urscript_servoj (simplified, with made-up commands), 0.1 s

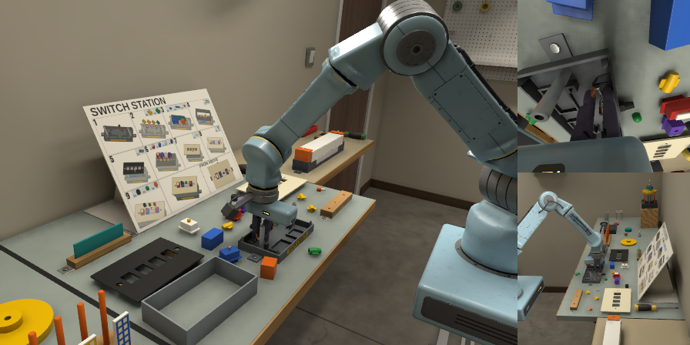R joints -50 45 -28 104 20 43 82, 513 260 18, 5 0 -100, 100 2 5, 12. Torso joints 524. Camera 125 903 437, 49 -80 -34, -84 -54 5
servoj([-0.8651, 0.7840, -0.4852, 1.8069, 0.3456, 0.7421, 1.4331])
rq_move(211)
set_torso([0.524])

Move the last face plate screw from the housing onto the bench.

servoj([-0.8652, 0.7785, -0.4814, 1.8181, 0.3567, 0.7247, 1.4323])
rq_move(254)
